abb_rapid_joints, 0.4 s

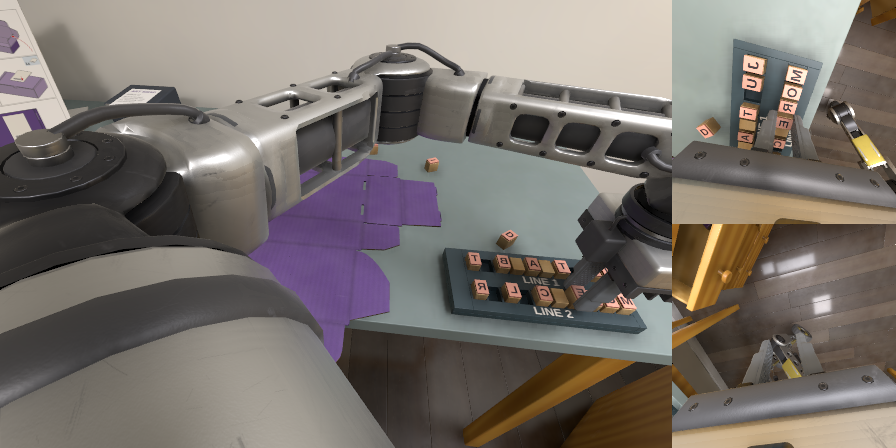R joints 94 98 -81 133 -81 100 -101, 270 -370 113, 0 0 -100, -68 -74 0, 34. L joints 84 21 -85 87 -96 93 24, 468 54 42, 0 0 -100, -67 -74 0, 21. Torso joints 313. Base. Head 54 46. Camera 87 65 387, 41 57 -72, 81 -58 0
T_ROB_R: MoveAbsJ [93.8,97.6,-80.5,132.8,-81.3,100.1,-101.3], vmax, fine, tool0;
T_ROB_R: g_MoveTo 33.8;
T_ROB_L: MoveAbsJ [83.8,20.7,-84.5,87.2,-95.9,93.1,23.8], vmax, fine, tool0;
T_ROB_L: g_MoveTo 20.8;
Set_torso [312.9];
Set_base [0.0,0.0,0.0];
Set_head [54.2,45.8];

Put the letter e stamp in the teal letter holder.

T_ROB_R: MoveAbsJ [93.7,97.5,-80.5,132.8,-81.3,100.1,-101.3], vmax, fine, tool0;
T_ROB_L: MoveAbsJ [83.1,20.8,-85.0,87.1,-96.6,92.4,23.6], vmax, fine, tool0;
T_ROB_L: g_MoveTo 0.0;
Set_base [0.2,-0.1,0.0];
